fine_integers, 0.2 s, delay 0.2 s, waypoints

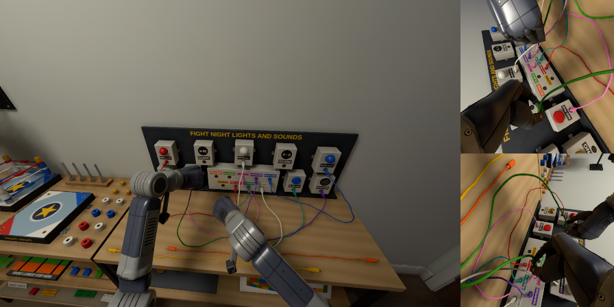R 526 37 124, 76 -27 -59, 35 94 1, 1, tips 13 35 125, 16 58 126, 7 44 65, -11 42 57, -22 41 52. L 599 200 192, 75 34 -56, -32 94 13, 1, tips 13 -35 124, 16 -58 125, 6 -45 65, -10 -42 58, -22 -41 53. Base. Camera 122 8 627, 84 7 -54, 8 -100 0
52584,3711,12418,3956,21669,-1848,98,1296,3520,12450,1584,5819,12551,682,4418,6457,-1051,4202,5730,-2207,4117,5214,59864,20007,19205,-2819,21703,3334,133,1326,-3506,12434,1642,-5790,12544,648,-4487,6453,-1043,-4199,5803,-2201,-4107,5276,0,0,0

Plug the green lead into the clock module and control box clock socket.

57457,5832,12527,1150,22024,-528,54,1484,4990,11997,1877,4315,11962,670,4438,6476,-974,4177,5614,-2159,4173,5133,64713,17912,19724,-129,21995,2303,16,1505,-4767,12078,1817,-4541,12104,648,-4487,6355,-1039,-4279,5658,-2098,-4106,5162,69,-2,-2
